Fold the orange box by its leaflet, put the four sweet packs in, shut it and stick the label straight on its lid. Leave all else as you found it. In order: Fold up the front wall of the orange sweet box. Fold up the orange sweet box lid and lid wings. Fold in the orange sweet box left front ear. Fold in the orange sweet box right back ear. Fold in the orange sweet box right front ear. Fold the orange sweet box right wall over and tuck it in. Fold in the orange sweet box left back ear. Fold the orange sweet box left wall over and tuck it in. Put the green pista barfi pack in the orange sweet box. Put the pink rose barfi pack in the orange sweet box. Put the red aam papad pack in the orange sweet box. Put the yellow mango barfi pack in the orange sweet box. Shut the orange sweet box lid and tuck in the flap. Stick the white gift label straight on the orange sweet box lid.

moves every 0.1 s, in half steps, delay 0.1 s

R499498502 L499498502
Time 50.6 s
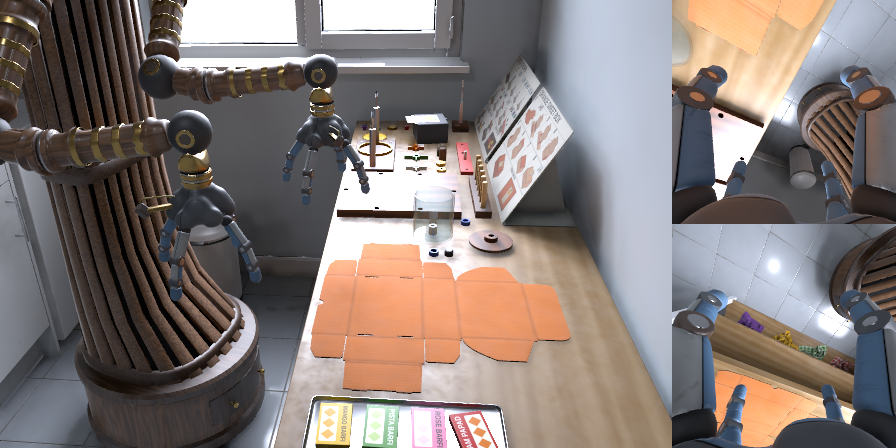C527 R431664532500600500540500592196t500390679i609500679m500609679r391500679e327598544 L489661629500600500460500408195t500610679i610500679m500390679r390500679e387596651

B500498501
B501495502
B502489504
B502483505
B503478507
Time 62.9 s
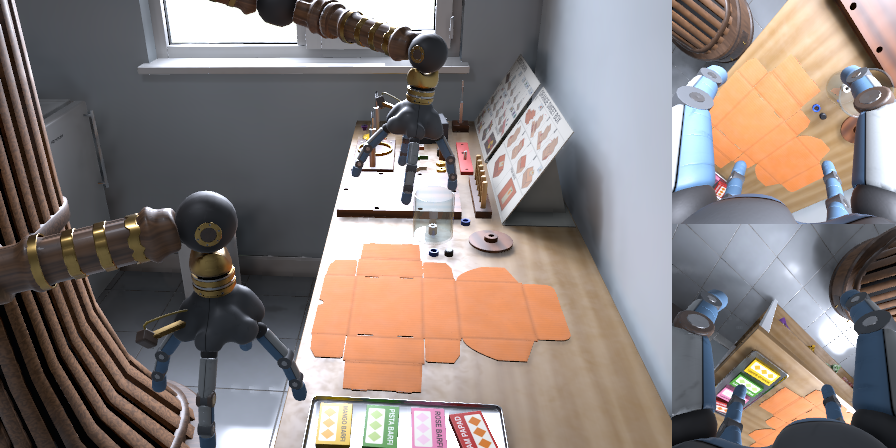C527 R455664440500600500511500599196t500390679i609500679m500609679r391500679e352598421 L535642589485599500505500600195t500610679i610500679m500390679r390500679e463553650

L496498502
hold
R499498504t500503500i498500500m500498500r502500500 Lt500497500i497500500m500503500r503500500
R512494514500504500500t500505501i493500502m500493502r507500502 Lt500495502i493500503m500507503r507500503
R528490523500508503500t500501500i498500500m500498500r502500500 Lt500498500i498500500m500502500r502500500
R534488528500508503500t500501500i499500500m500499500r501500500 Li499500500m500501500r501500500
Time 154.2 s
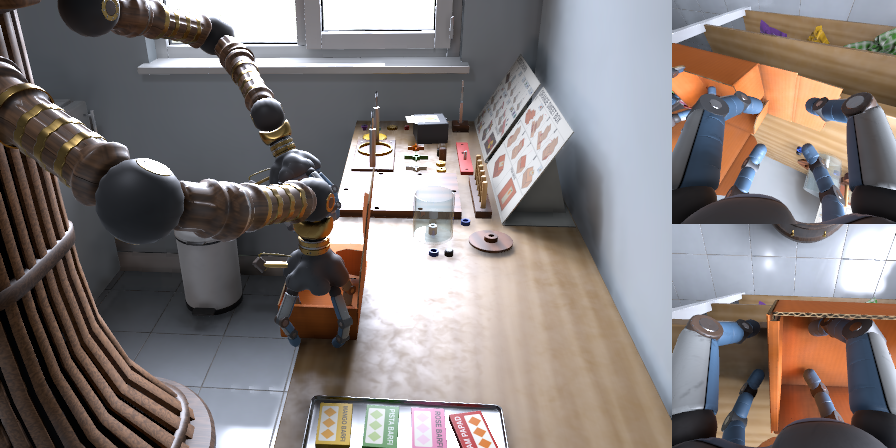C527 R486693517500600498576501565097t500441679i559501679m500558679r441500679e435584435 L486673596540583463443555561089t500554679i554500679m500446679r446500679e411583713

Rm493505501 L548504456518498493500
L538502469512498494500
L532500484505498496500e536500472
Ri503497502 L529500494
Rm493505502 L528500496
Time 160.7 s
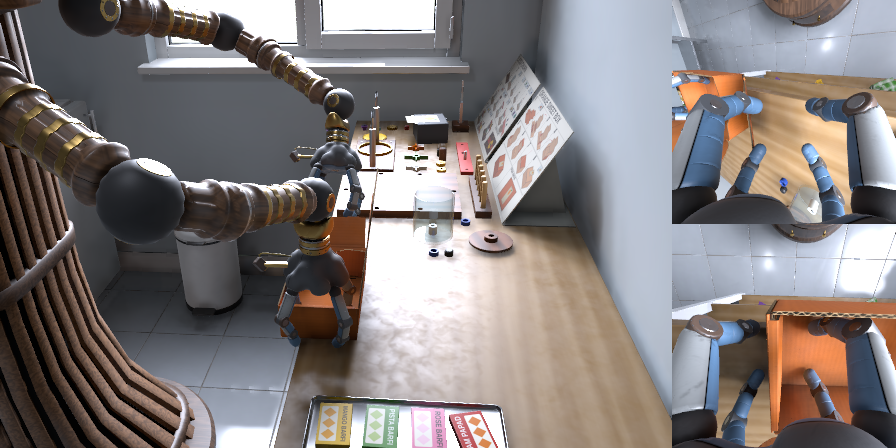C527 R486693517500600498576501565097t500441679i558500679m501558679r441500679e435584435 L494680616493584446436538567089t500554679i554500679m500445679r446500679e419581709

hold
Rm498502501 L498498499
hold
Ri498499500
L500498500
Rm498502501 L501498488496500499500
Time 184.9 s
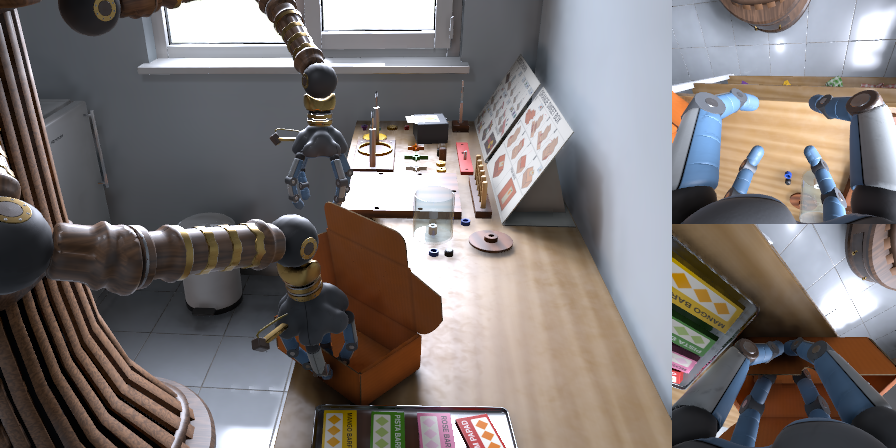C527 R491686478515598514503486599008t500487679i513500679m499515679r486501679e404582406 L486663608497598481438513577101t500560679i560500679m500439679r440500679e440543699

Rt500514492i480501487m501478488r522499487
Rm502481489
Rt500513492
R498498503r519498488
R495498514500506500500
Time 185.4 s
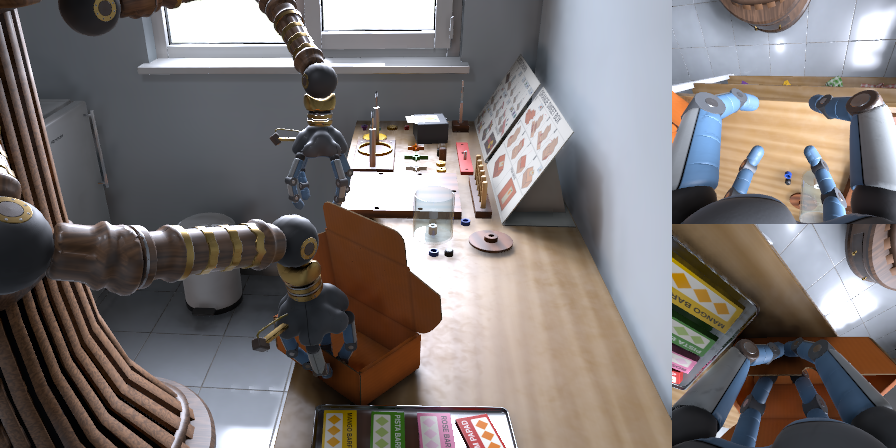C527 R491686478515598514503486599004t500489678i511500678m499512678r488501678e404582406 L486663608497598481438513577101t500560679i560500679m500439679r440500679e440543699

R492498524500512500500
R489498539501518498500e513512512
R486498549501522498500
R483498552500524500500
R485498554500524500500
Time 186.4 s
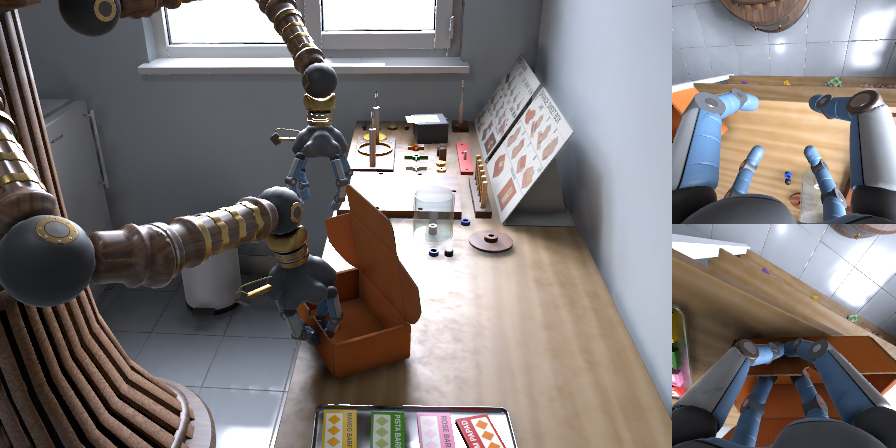C527 R486686503519598507540485590004t500489678i511499678m499512678r488501678e411593415 L486663608497598481438513577101t500560679i560500679m500439679r440500679e440543699

R488498556498524499500e530524540
R490498557498524499500e528528543
R491500558501524498500e527530545
R493498557501524498500m504482489r519496488
R491498558500524500500
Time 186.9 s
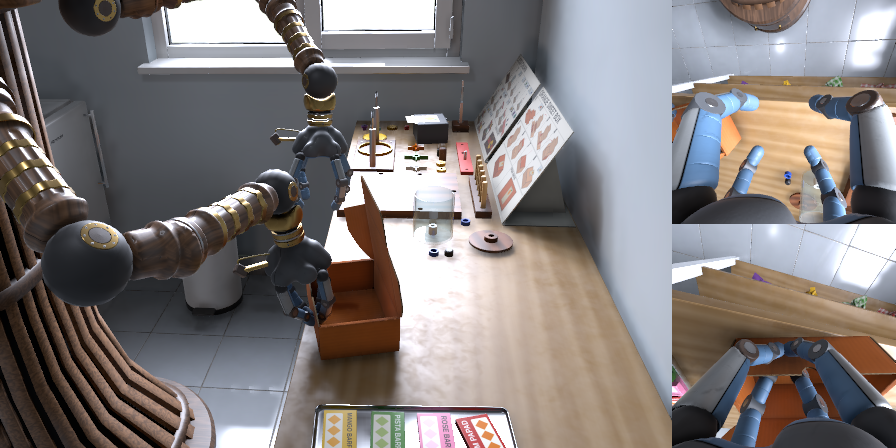C527 R484686519520598502561486578004t500489678i511499678m499512678r488501678e418600426 L486663608497598481438513577101t500560679i560500679m500439679r440500679e440543699

R494498558500524500500
R494500555501522498500
R494498545501518498500
R496498529498514499500
R496498515
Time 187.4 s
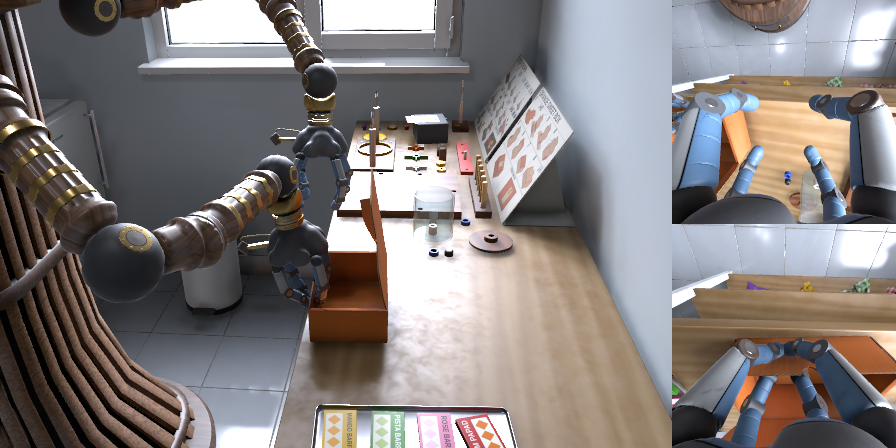C527 R483686534520598497576486563004t500489678i511499678m499512678r488501678e424609441 L486663608497598481438513577101t500560679i560500679m500439679r440500679e440543699

Rt500509495i486501492m503487493r514496492
Rt500503499i496500498m501496498r504499498
Rt500499500i501500500m500501500r499500500
Ri501500500m500501500r499500500
Rt500498499i502500499m501502499r499500499
Rt500498499i502500499m501502499r498500499
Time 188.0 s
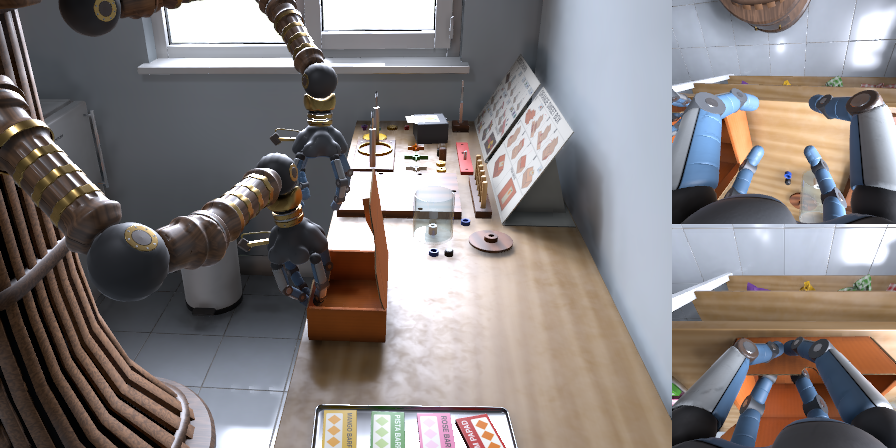C527 R483686534520598497576486563008t500487679i513499679m498514679r485501679e425609442 L486663608497598481438513577101t500560679i560500679m500439679r440500679e440543699

Rt500493500i506500500m501506500r494499500
Rt500487500i512501501m501513500r487499500
Rt500485501i516501501m501515501r485499501
hold
hold
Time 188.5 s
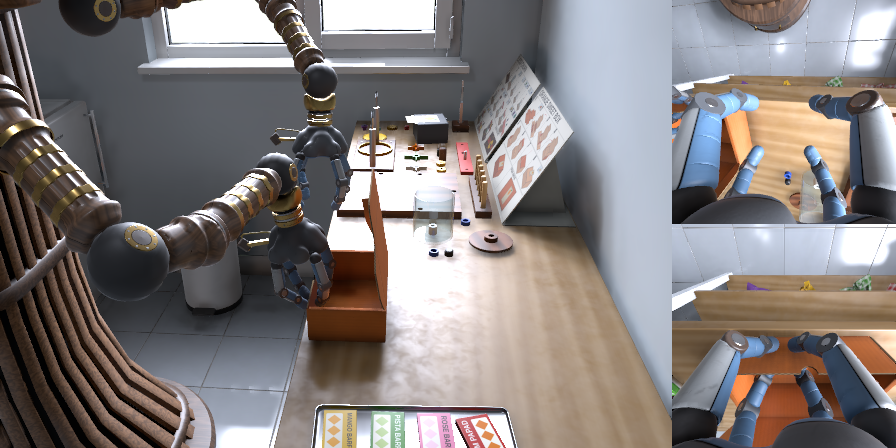C527 R483686534520598497576486563037t500472679i527500678m500528678r472500679e425609442 L486663608497598481438513577101t500560679i560500679m500439679r440500679e440543699

hold
R498494499
R498478499
R498460499e510480493
R497448498e513476492
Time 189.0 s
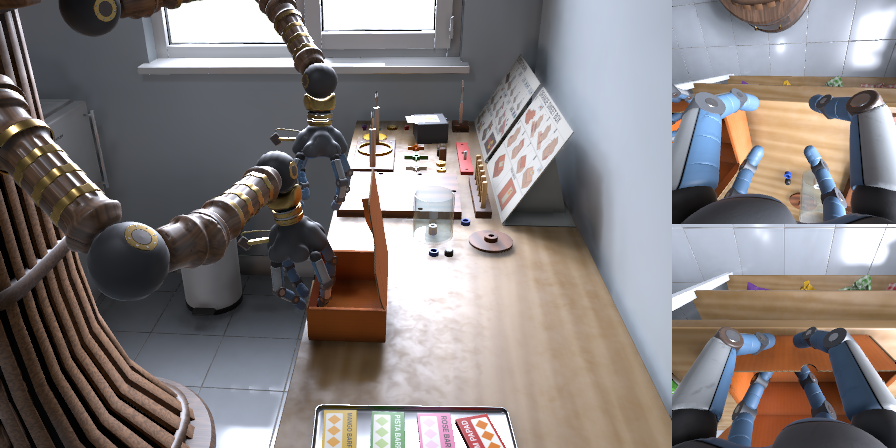C527 R483683534520598497576486563043t500469679i531500679m500531679r468500679e426607441 L486663608497598481438513577101t500560679i560500679m500439679r440500679e440543699

R498444499e514478495
R498450499e512480497
R498462499
R498480499
hold
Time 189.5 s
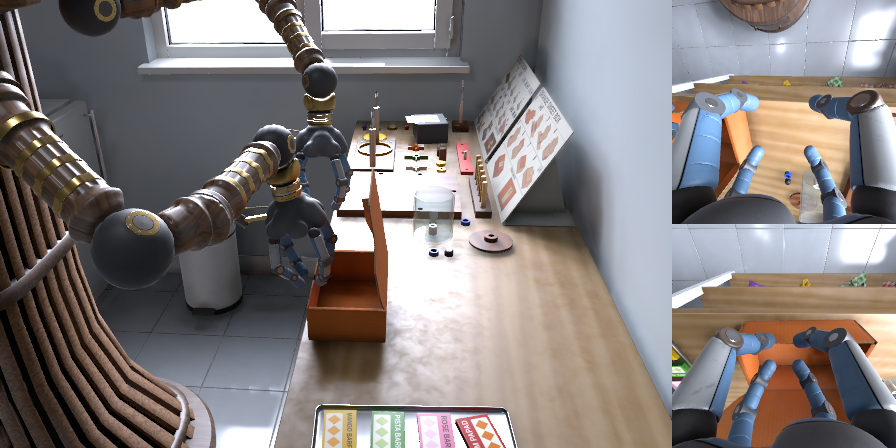C527 R483670534521598497576486563043t500469679i531500679m500531679r468500679e428602440 L486663608497598481438513577101t500560679i560500679m500439679r440500679e440543699

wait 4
R497498498 L497496498
hold
L497498498
hold
hold
R499484477507500500500 L498500489496500499500t500498500i498500500m500502500r502500500
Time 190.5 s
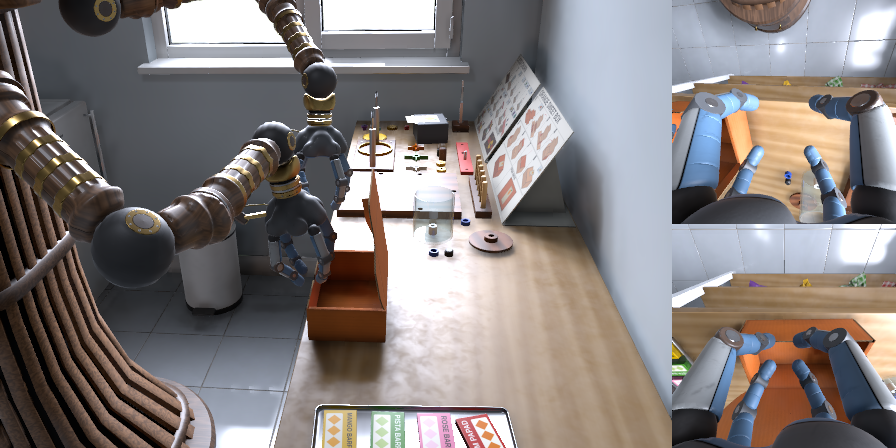C527 R483670534520598497576486563043t500469679i531500679m500531679r468500679e428602440 L486663608497598481438513577101t500560679i560500679m500439679r440500679e440543699

R500470453516498502500 L500502480491498498500t500497500i494500499m500505499r505500499
R501458431522498504500 L499502477491498498500t500498500i497500500m500502500r502500500
R503452422525498503500e430490420 L499502477492498497500t500495500i495500500m500505500r505500500
R508448419528496503500 L499504477492498497500i496500500m500505500r504500500
R517448420528496503500t500499500 L499504477491498498500t500495500i495500500m500505500r505500500
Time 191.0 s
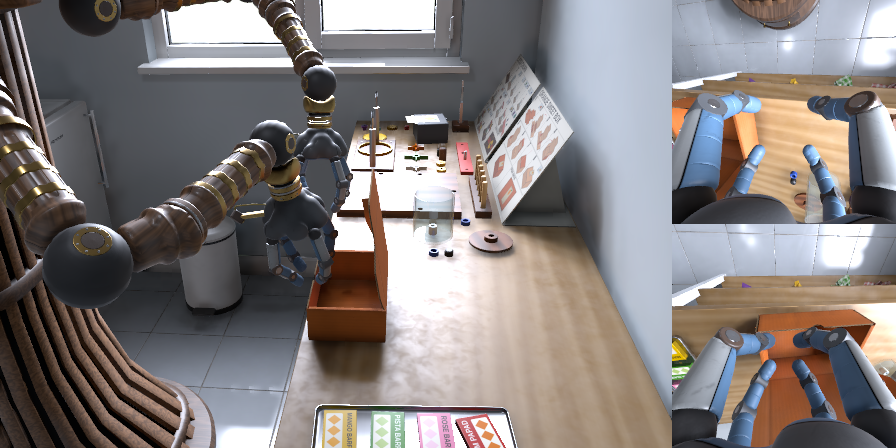C527 R483662521518598512576478561043t500469679i531500679m500531679r468500679e415601424 L486664604499597475437519576094t500557679i556500679m500443679r443500679e439546700

R530452425529496501500 L501504478491498498500t500495500i496500500m500505500r505500500
R546456432527494500500t500499500i501500500m500501500r499500500 L501504478490498497500t500497499i495500499m500505499r505500499
R555458436527494497500 L501504478490498497500t500492498i488500497m500512497r511500497
R560458440526494495500t500499500i501500500e484496488 L500504480491498498500t500496500i496500500m500504500r503500500e501518498
R561458441526494495500i501500500m500501500 L501504478491498498500i497500501m500502501r502500501
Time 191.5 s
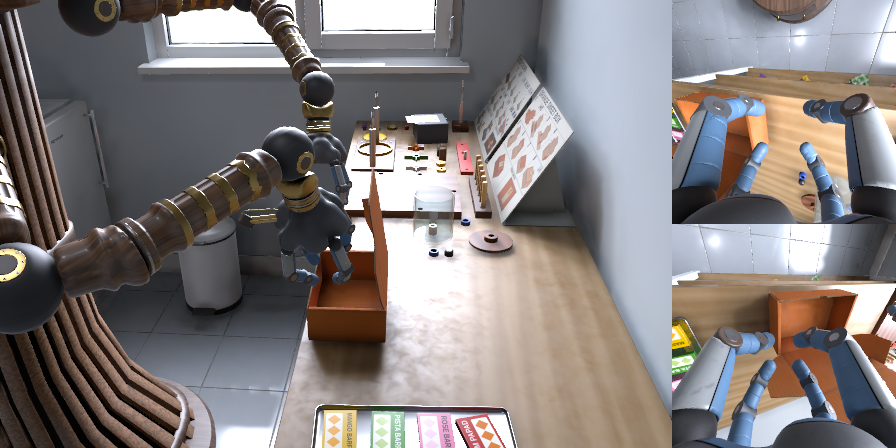C527 R493649502516591538573463558044t500468679i532500679m500532679r468500679e400601413 L487666597501594466436526573076t500549678i547500678m500453678r452500678e438553701

R560462443525494496500 L499504477491498496500t500498502i498500502m500501502r501500502
R558478456524496495500 L500504480491498496500t500497501m500503501r503500501
R552494477519496494500t500501500m500499500r502500500 L500504480491498498500t500495500i495500500m500505500r504500500
R533516502511498496500i499500500r501500500 L500504480491498498500t500495500m500505500r505500500
R516528519t500501500e515510516 L500504480490498497500t500498499i496500499m500503499r503500499
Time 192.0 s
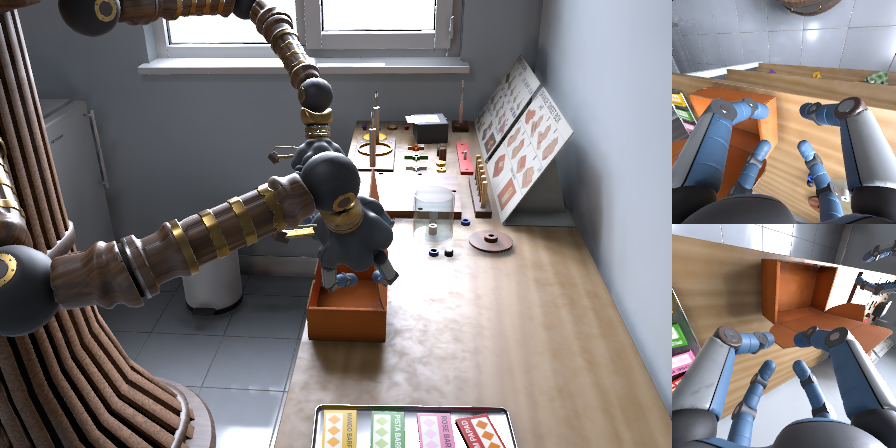C527 R510641490517579559568447551046t500467679i533500679m500533679r468500679e400602414 L487667591503591459436533569066t500543679i542500679m500457679r456500679e437558701

R502518517 L500504480490498497500t500494498i490500497m500509497r509500497
R498504506i499500500 L501506478491498498500t500495500i495500500m500504500r504500500
R497500500500500500500 L501506476492498497500t500497501i497500501m500503501
L502508474492498497500t500498501i498500501m500502501r501500501e504526491
L507514470491498498500t500496500i497500500m500504500r504500500e507530488
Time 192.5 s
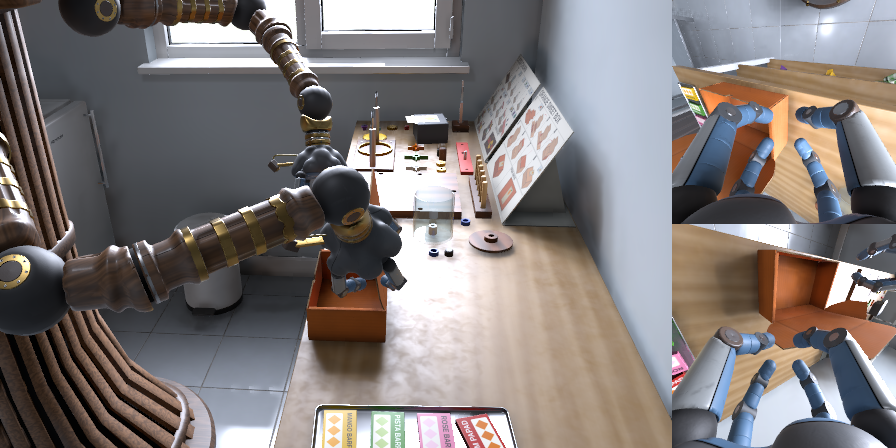C527 R512645493518578560567446550044t500468679i532500679m500532679r468500679e402603416 L488669584506587451435540565052t500536679i534500679m500464678r463500678e436565701

L513520465491498498500t500495500m500504500r504500500e512536481
L517526468494498498500t500497500r504500500e519532474
L517524473t500498499i497500499m500503499r502500499
L511514486t500495498i491500497m500508497r508500497
Lt500500501i500500501m500500501r501500500
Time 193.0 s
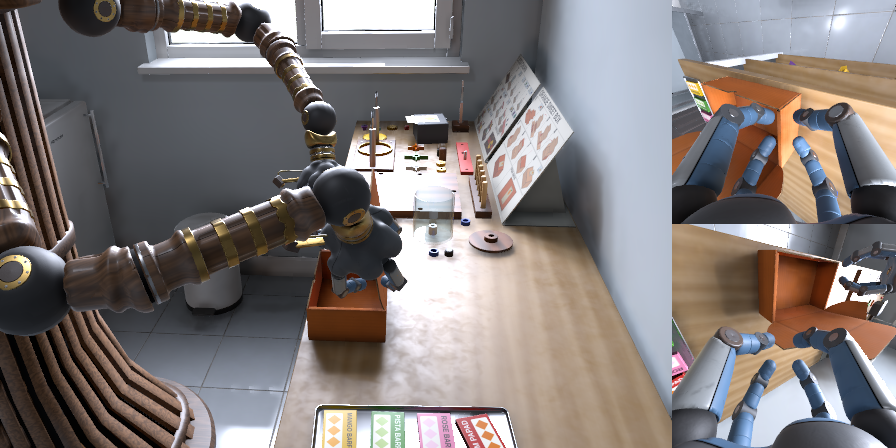C527 R512645493517578560567446550044t500468679i531500679m500532679r468500679e402603416 L493675575507584446435545561042t500531678i530500678m500470678r468500678e440573695

Lt500502501m500498501
Lr498500502
Lt500501500r499500501
hold
L499498502
R498498503 L499498502
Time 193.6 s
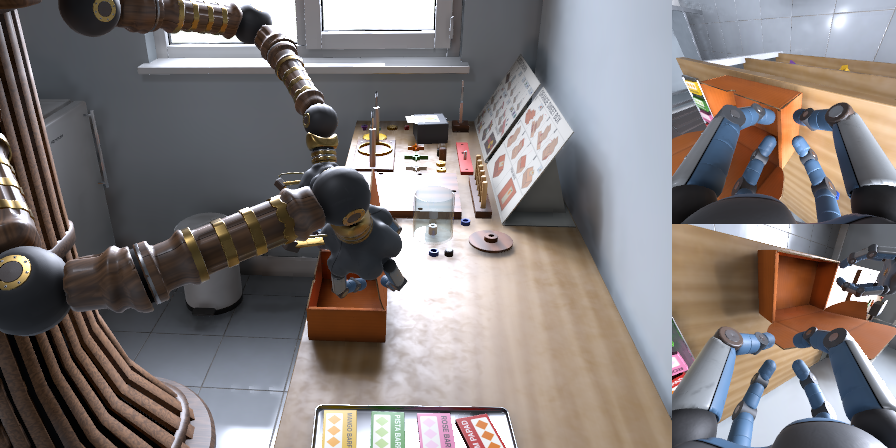C527 R512645493517578560567446550044t500468679i531500679m500532679r468500679e402603416 L493675575508584446435545561043t500532679i531500679m500469679r469500679e440573695

L499498502
R497498500
hold
hold
R500510510500502500500 L500504500
R503524520 L503510500
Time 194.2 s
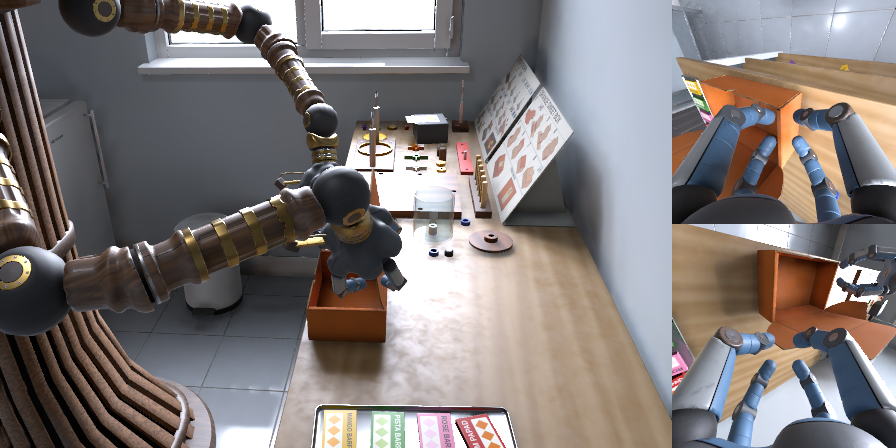C527 R512646493518578560568446550044t500468679i531500679m500532679r468500679e402604416 L493676576508584446435545561043t500532679i531500679m500469679r469500679e440573695

R504530525500502500500 L503512500
R505528524 L500510500
R505526524500502497500 L497510500
R505524521500504497500 L496510499
R500514513 L497508500
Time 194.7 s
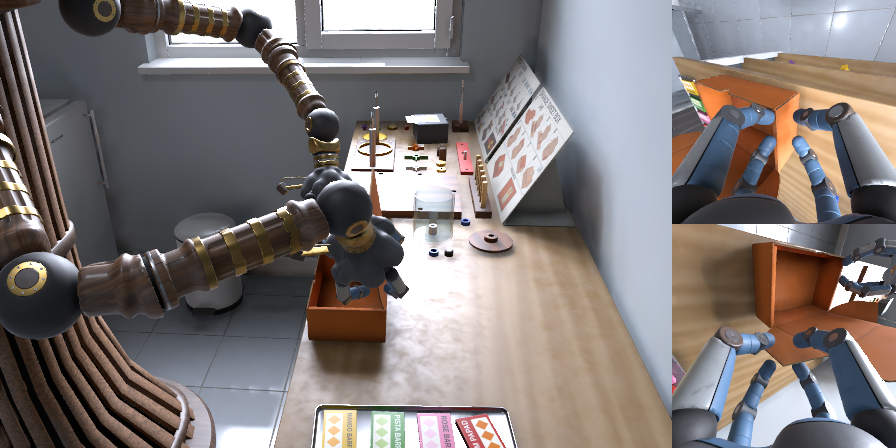C527 R514653499519578560568445549044t500468679i531500679m500532679r468500679e403608420 L494678575507584446435545561043t500532679i531498679m500469679r469500679e440575695

Li501503500
hold
Rt500503500i497500500m500497500r504500500 Li501504500
Rt500505500i495500500m500494500r506500500 Li500504501m499500501
Rt500505500i495500500r506500500 Li500505501
Rt500505500i495500500m500494500r506500500
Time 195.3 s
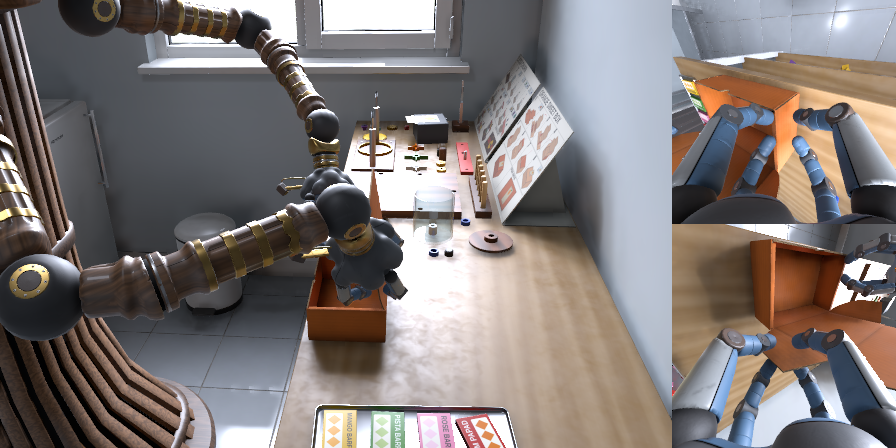C527 R514655500520578560568445548035t500473679i527500679m500527679r473500680e403609421 L494678576508584446435545561043t500532679i532498679m501469679r469500679e439576695

Rt500505500i495500500m500494500r506500500
Rt500505500i495500500m500494499r507500499 Li500506501
Rt500505500i495500500m500494499r507500499 Lm498499501
Rt500505500i495500500m500494500r506500500
Rt500505500i494500500m500495500r505500500
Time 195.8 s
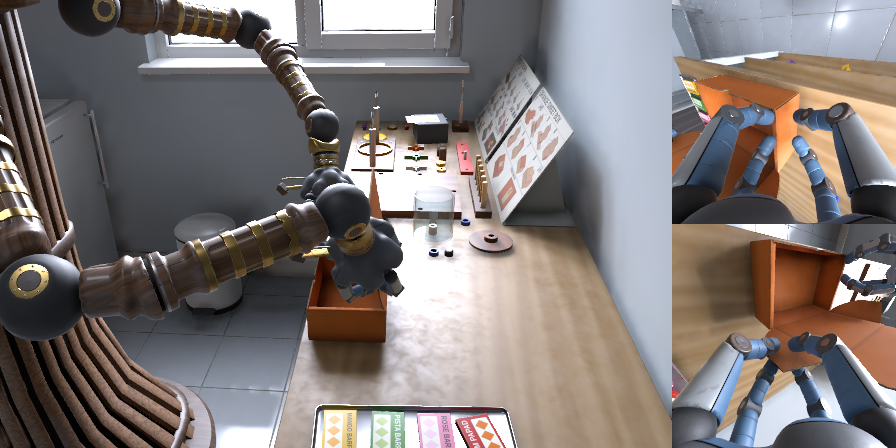C527 R514655500520578560568445548019t500481679i520500679m500519679r482500679e403609421 L494678575508584446435546561042t500532679i531499679m500470679r469500679e439576695

Rt500505500i494500500m500495500r506500500 Li500506500
Rt500505500i494500500m500494500r507500500 Li501507500m498498500
Rt500506500i494500500m500494500r507500500
Rt500501499i496500499m500496499r501499498 Lm498497501
R499500502t500509495i487500492m500487492r515499491 Li501507501
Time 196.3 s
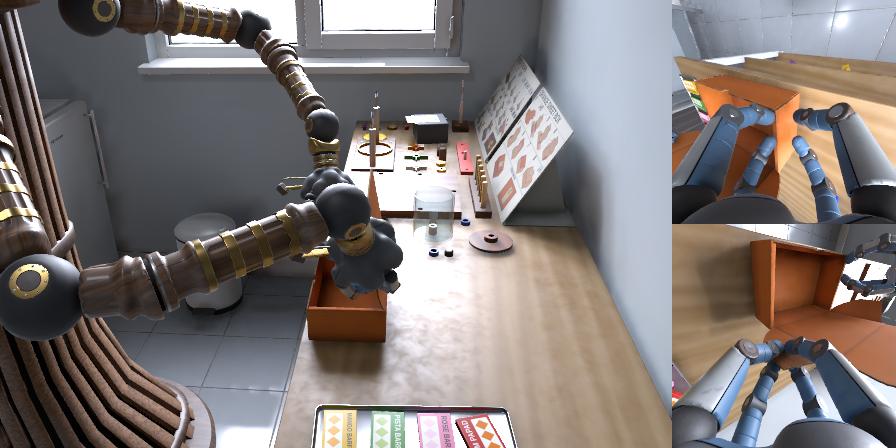C527 R514655500520578560568445548008t500486680i514500680m500514680r487501681e403609421 L494678575508584446435545561043t500532679i531499678m500469678r469500679e439576695

Rt500517489i476501483m500475483r527499482
Rt500523484i469501476m500468475r535499474
Ri470502478m500469476r533499475
Rt500521486i471502479m500470477 Li501508502m499499501
R497498500502502501500t500520486r532498476
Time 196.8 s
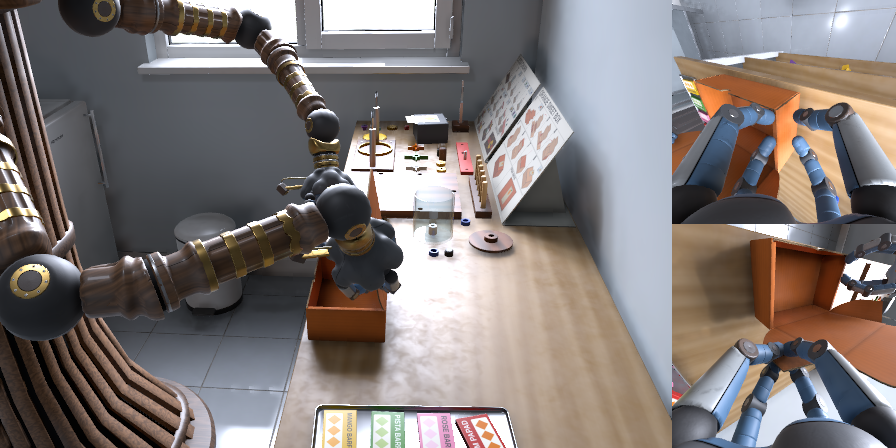C527 R515655500520578560568445548003t500489678i511499678m500511678r490501679e403609421 L494678575508584446435545561044t500532679i531499678m499468679r469500679e439576695

R494498501505514504500 Lm499500500
R490498503505528506500e476514495 Lm500501499
R488498503505536506500e472516494 Lm501502499
R488498506504536508500
R490500507504536508500 Li502508501
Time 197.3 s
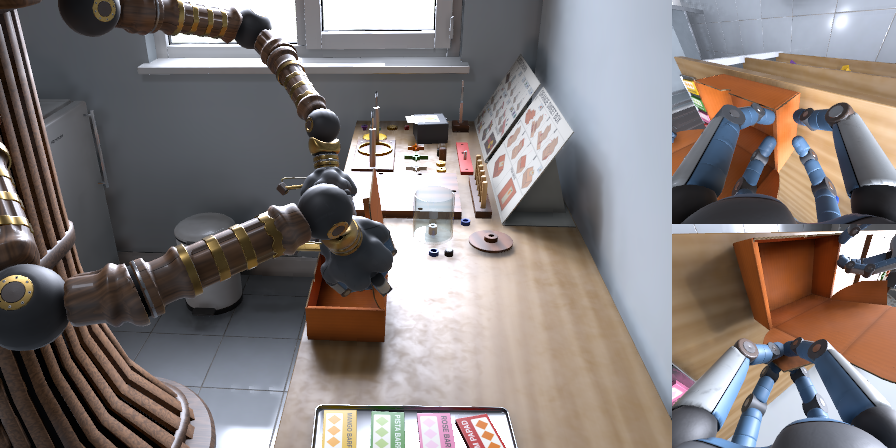C527 R513655501529577557580448530003t500489678i511498678m500511678r490501679e398612419 L494678575507584445435545561044t500532679i531499679m499468679r469500679e439576695

R491498508504536508500i471504479r532497476
R490498510504536508500
R492498511504538508500
R492498511504538508500
R493496512501536508500e499514514 Li503508502
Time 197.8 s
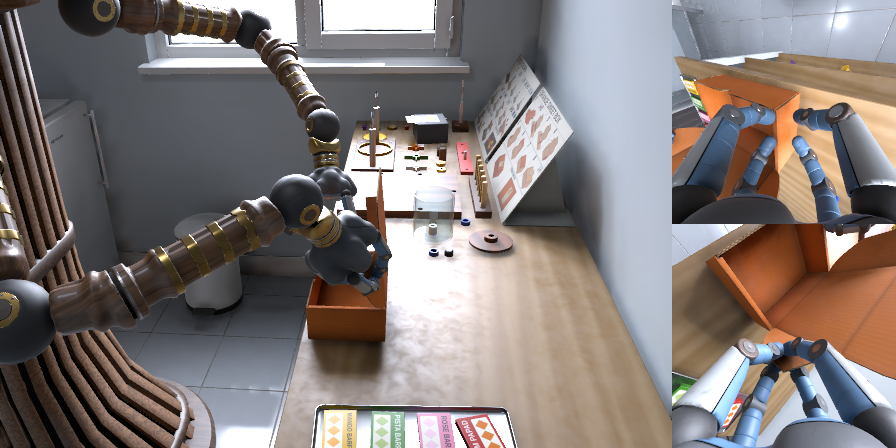C527 R512655502542578547589454498002t500489677i511498678m501511678r489502679e391618421 L494678575507584446434545561043t500532679i531500679m500469679r469500679e439576695

R495496514500536510500e508512516
R495496514500536510500i471506479m498470478r532495476e511516523 Li503509502
R496496515500536507500e514518525
R498496516500538507500e520516527
R498496516498538509500
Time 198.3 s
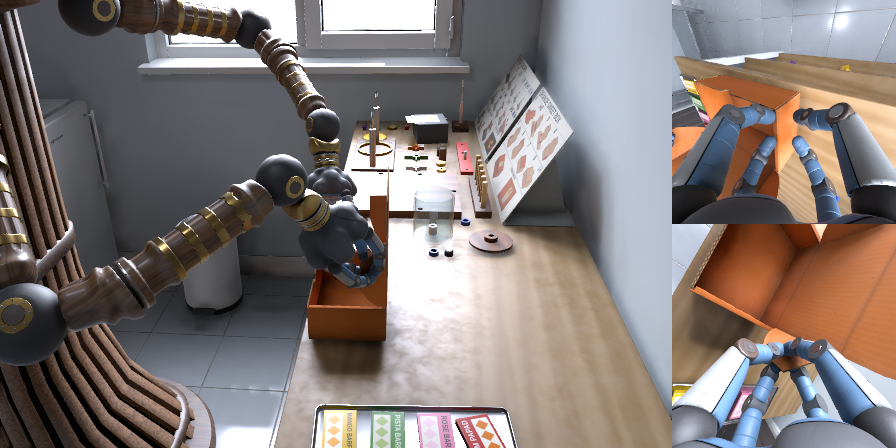C527 R511654506550581530585461464002t500489677i511498678m500511678r489502679e393624428 L494678575507583445434545560043t500532679i531500679m500469679r469500679e439576695

R500496517497536510500
R501496518497536510500 Li504508501
R502496517496538509500
R502496517494538508500
R504496518496536509500i472507479r532494476e550492537
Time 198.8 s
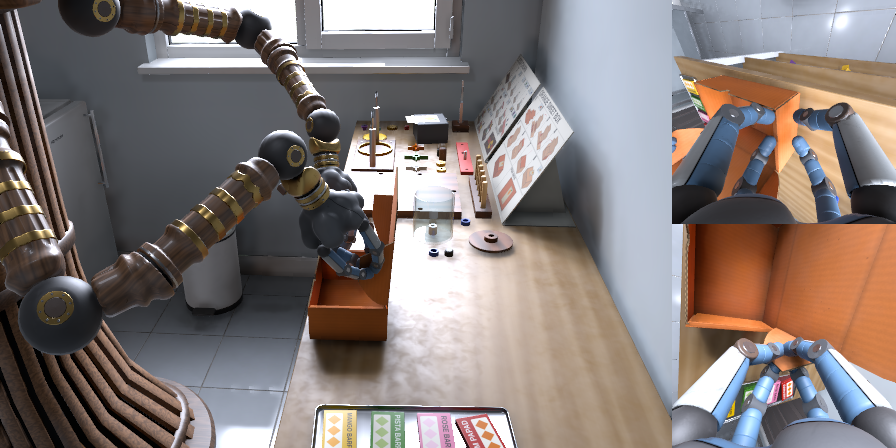C527 R511653509550586512573466440002t500489677i511498678m500511678r489501679e400626435 L494678575507584446434545560043t500532679i532500678m500469679r469500679e439576695

R505496516496536509500e554486538
R508496516494536508500 Li503509502
R510496517493536510500
R510494517493536510500
R510496517491536508500t499519487i472508480m498470478r533493476
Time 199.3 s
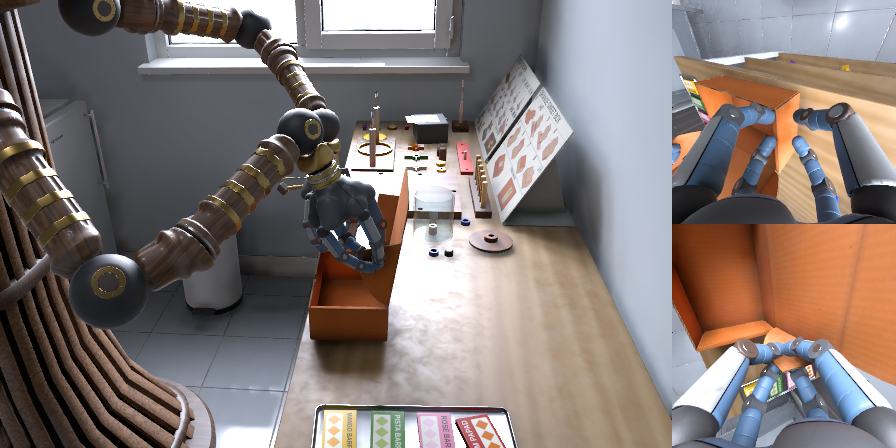C527 R514652514542590490549468419002t500489677i511498677m500511678r489501679e417623449 L494678576507584446434545560043t500532679i532500679m500469679r469500679e439575695

R509498514491534508500e554478548
R506498509495520504500
R500496500t499518489i475509482m498473480r530493478
R493498490502488497500t499514491i479509486m498477484r526493482
R488500483508474493500t500510494i485507491m498484490r519496488 Li502509502
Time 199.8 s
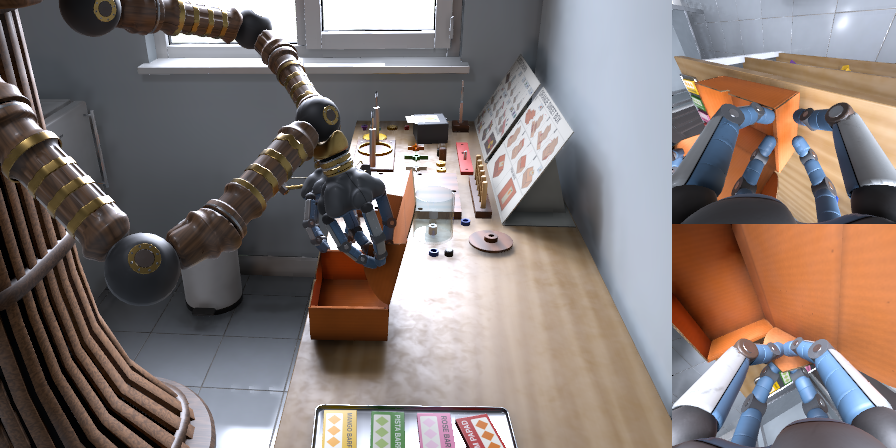C527 R515652515538591482540466415003t500489678i511499678m500511678r489501679e422621454 L494678576507583445434545560043t500532679i532500679m500469679r469500679e439576695

R486500482509468492500t500504498i495503497m499494497r507498496
R486500482507466490500t500500499i500500499m500500499r500500499e452512454
R488502483506468492500t500499500i501500500m500501500r499500500e453510455
R489502484506468492500t500501499i499500499m500499499r501499499e454510461
R489502484506468492500t500501499i499501499m500499499r501499499e453508463
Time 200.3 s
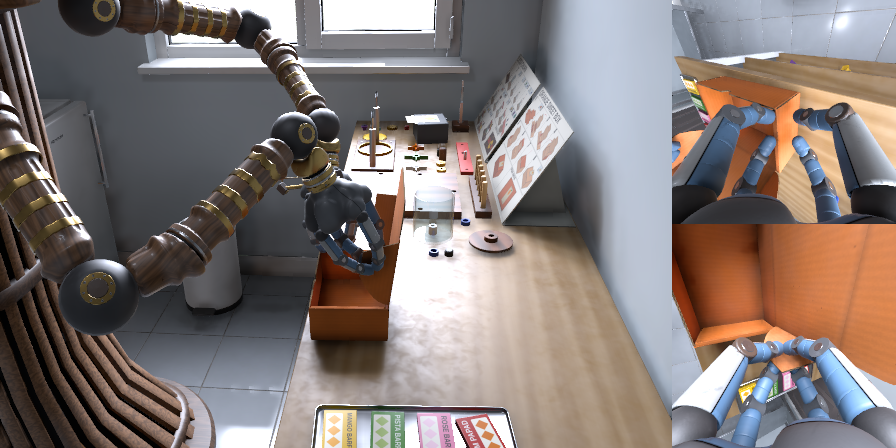C527 R512653512547588499560467427007t500487678i513498678m500514679r486502680e411625444 L494678575507583445434545560043t500532679i531500679m500469679r469500679e439576695

R490500483504468491500t500498499i502501499m500501499r499499499e455506464
R492502484504468491500t500496500i506501500m500505500r493498499e458504466
R494504485503466492500t500498501i505502501m500503500r495498499 Li502508501
R495502484503466492500t500495501i508502501m500506501r492498499
R495502486503468492500i504501501r496499500
